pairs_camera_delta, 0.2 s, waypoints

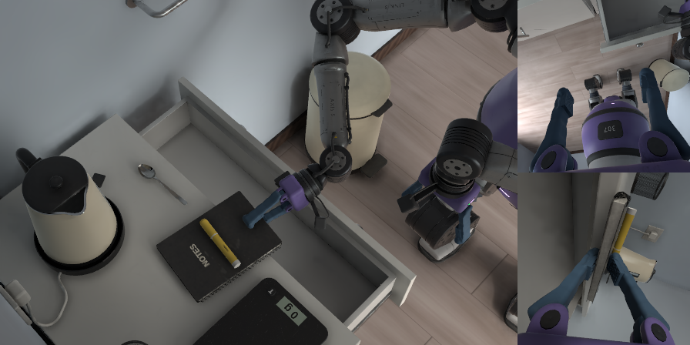R -13 102 1513, -82 56 -4, -21 -38 -90, 13. L 302 70 1255, 1 50 87, -70 -61 36, 100. Camera 2169, -1 -50 -87

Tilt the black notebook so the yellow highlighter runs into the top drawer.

R: position x=+24 y=-12 z=+2 rotation rx=-0.3 ry=+0.9 rz=+2.3 grip=-13 | L: position x=+0 y=+0 z=+0
